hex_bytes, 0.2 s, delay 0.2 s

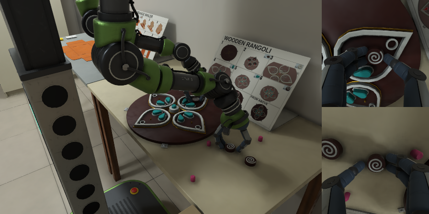R 220 581 647, 0 100 0, -88 0 48, 41, tips 0 -29 146, 12 29 147, -12 29 147. L 135 563 958, 0 100 0, 99 0 -12, 29, tips 0 24 146, 12 -22 147, -12 -22 147. Base. Camera 598, -2 53 85, 100 5 0

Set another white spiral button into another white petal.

800800800800800800E1E80081E8008007C38008007D5800800800800800800800B2C8008258028007DD8028007DE802800800800
